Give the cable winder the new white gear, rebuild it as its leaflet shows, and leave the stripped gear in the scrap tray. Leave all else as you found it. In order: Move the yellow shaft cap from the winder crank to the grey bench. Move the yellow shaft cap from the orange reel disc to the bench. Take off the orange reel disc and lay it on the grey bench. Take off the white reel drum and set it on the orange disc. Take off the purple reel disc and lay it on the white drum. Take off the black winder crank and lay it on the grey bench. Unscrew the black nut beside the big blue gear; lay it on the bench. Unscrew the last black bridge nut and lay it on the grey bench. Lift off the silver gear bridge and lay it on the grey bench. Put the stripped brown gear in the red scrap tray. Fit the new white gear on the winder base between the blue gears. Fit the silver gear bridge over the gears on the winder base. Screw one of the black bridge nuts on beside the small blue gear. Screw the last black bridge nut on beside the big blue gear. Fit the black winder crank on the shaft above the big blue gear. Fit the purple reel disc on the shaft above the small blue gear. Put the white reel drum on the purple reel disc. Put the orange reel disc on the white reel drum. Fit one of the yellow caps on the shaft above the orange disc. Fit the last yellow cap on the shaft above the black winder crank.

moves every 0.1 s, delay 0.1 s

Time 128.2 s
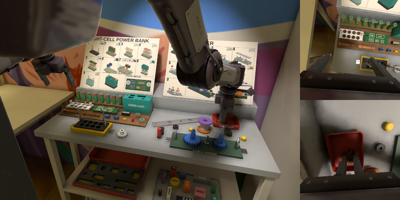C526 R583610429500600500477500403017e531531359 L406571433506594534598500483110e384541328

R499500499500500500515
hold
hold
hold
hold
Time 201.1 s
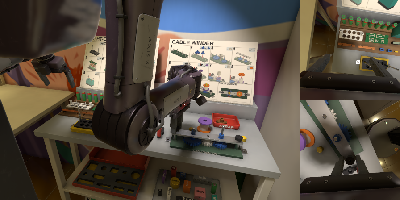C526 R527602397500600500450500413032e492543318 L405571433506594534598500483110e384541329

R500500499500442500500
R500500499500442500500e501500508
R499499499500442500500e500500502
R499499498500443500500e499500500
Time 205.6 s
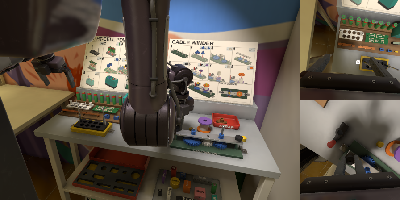C526 R527602397500600500592500540022e501544321 L405571433506594534598500483110e384541328

R500499499500552500500e500500500
R500499499500540500500
R500499499500525500500e501500500
R500499499500510500500
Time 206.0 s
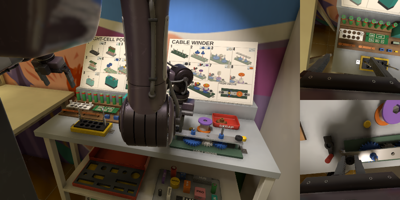C526 R527602397500600500596500471022e501544321 L405571433506594534598500483110e384541328

hold
hold
R500499499500500500510
hold
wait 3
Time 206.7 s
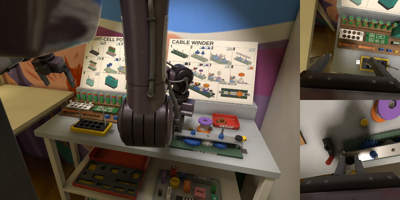C526 R527602397500600500594500466022e501544320 L405571433506594534598500483110e384541328

hold
R499499499500498500500
R499499499500487500500
R500500499500474500500
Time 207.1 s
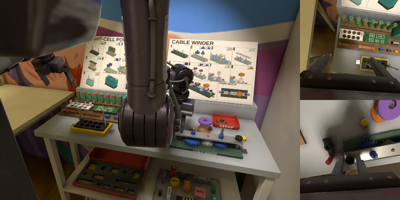C526 R527602397500600500595500468032e501544320 L405571433506594534598500483110e384541328

R500500499500459500500
R500499499501448500500
R499499499501443500500
R499499499500442500500
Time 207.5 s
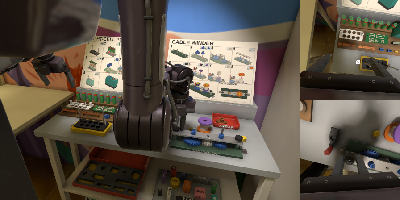C526 R527602397500600500597500526032e499543317 L405571433506594534598500483110e384541328

R500499499500443500500
R500500499500443500500
R500500499501442500500
R500499499501442500500
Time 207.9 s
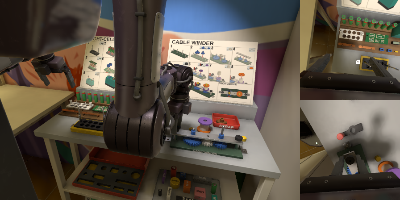C526 R527602397500600500540500592032e496543314 L405571433506594534598500483110e384541328

R500499499500442500500
R500500500500442500500
R500500500500442500500
R499499499500443500500
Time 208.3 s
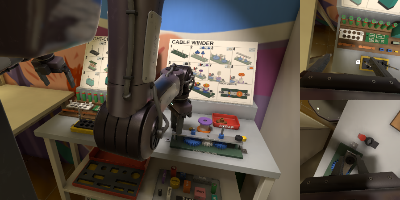C526 R527602397500600500453500588032e493542313 L405571433506594534598500483110e384541328

R499499499500442500500
R500499499500442500500
R500500499500443500500
R500500499500443500500
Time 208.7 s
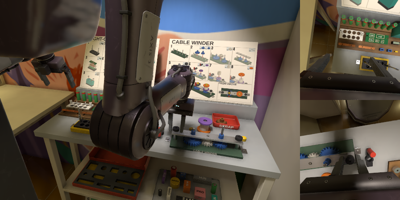C526 R527602397500600500402500518032e492542314 L405571433506594534598500483110e384541328

R500499499500442500500
R500499500500442500500
R499499500500442500500
R499500499500442500500
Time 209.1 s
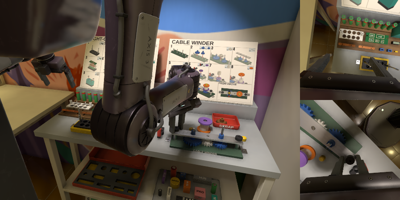C526 R527602397500600500424500435032e492543317 L405571433506594534598500483110e384541328

R500500499500442500500
R500499499500442500500
R500499499500442500500
R500499499500443500500e501501507
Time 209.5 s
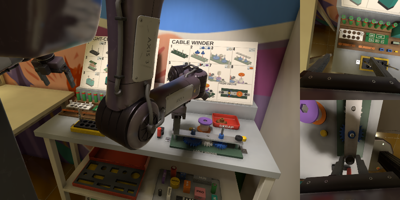C526 R527602397500600500504500400032e492544322 L405571433506594534598500483110e384541328

R500500499500443500500e500500500
R499499499500444500500e500500500
R499499499500454500500
R500499499500467500500e501500501
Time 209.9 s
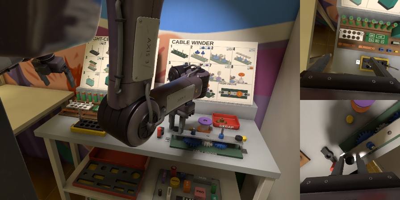C526 R527602397500600500580500439032e492544324 L405571433506594534598500483110e384541328

R500500499500483500500
hold
R500499499
R500499499500500500500
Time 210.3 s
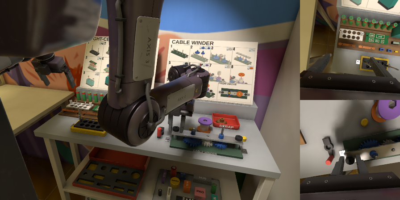C526 R527602397500600500594500467032e492544324 L405571433506594534598500483110e384541328

hold
R500500500501500500468
hold
R500499499500500500500
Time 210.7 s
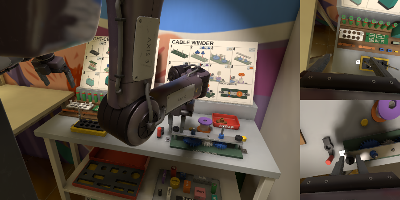C526 R527602397500600500594500467032e493544324 L405571433506594534598500483110e384541328

hold
hold
hold
R500499499500502500500
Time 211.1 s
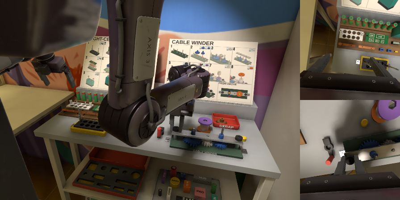C526 R527602397500600500594500467022e493544324 L405571433506594534598500483110e384541328

R500499499500512500500
R500499499500526500500
R500499499500541500500
R500499499500552500500
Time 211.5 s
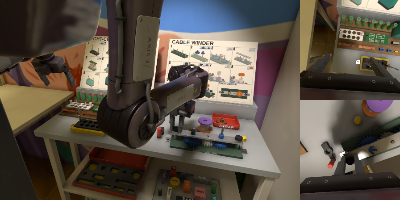C526 R527602397500600500581500442022e492543323 L405571433506594534598500483110e384541328

R500499499500557500500
R499499499500558500500
R499499499500558500500
R499499499500558500500
